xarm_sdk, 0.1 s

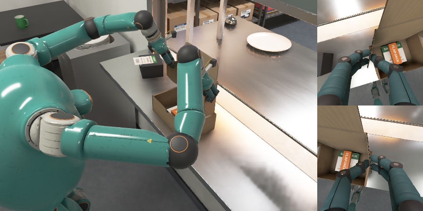R 562 -227 1097, 49 9 -87, 20 -98 2, 0, tips 0 -8 145, 12 7 146, -12 8 146. L 571 23 1101, 46 -14 -88, -33 -94 -2, 0, tips 0 7 145, 12 -7 147, -12 -10 146. Base. Camera -38 -872 1737, 41 67 -62, 85 -52 -1
right.set_servo_cartesian([562.4, -227.2, 1097.2, 179.0, -29.8, 12.0])
right.set_gripper_position(0)
right.move_thumb(0.0, -7.8, 144.8)
right.move_index(11.5, 6.8, 146.2)
right.move_middle(-11.5, 7.7, 145.7)
left.set_servo_cartesian([570.5, 23.4, 1100.6, -178.7, -28.6, -20.1])
left.set_gripper_position(0)
left.move_thumb(0.0, 6.9, 145.4)
left.move_index(11.5, -6.7, 146.5)
left.move_middle(-11.5, -9.7, 146.4)
base.move(0.0, 0.0, 0.0)

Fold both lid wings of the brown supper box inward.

right.set_servo_cartesian([552.7, -217.9, 1090.6, 179.8, -33.6, 4.1])
right.move_thumb(0.0, 3.9, 139.1)
right.move_index(11.5, -1.2, 143.2)
right.move_middle(-11.5, -2.3, 141.7)
left.set_servo_cartesian([563.3, 13.2, 1097.8, -180.0, -30.8, -11.9])
left.move_thumb(0.0, -6.2, 139.3)
left.move_index(11.5, 2.4, 142.7)
left.move_middle(-11.5, 0.7, 142.0)
base.move(0.0, -0.1, 0.0)
